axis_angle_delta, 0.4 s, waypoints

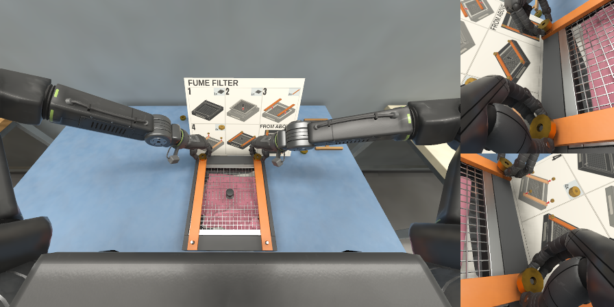R 453 -106 65, -1 -1 -100, 68 74 -1, 20, tips 11 23 104, 19 57 105, 5 55 105, -8 36 47, -18 35 43. L 452 106 65, -1 0 -100, -46 89 1, 20, tips 11 -23 104, 20 -57 105, 5 -56 105, -9 -35 47, -18 -35 43. Base. Head 0 55. Camera 128 -1 553, 57 0 -82, 0 -100 0

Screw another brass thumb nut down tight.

right position: 0.0 0.0 0.0; rotation: 0.00 -0.02 -1.00 30.0; gripper: 0.5; thumb: 0.5 1.8 -0.6; index: -0.1 -0.9 -0.3; middle: -0.1 -0.6 -0.2; ring: 0.0 0.0 0.0; little: 0.1 -0.1 0.1
left position: -0.1 0.0 0.0; rotation: 0.00 -0.01 -1.00 29.0; gripper: 0.7; thumb: 0.5 -2.2 -0.8; index: -0.2 1.3 -0.4; middle: 0.0 0.7 -0.2; ring: 0.0 0.0 0.0; little: 0.0 0.1 0.0
base: 0.0 0.0 -0.1
head: -0.3 0.0
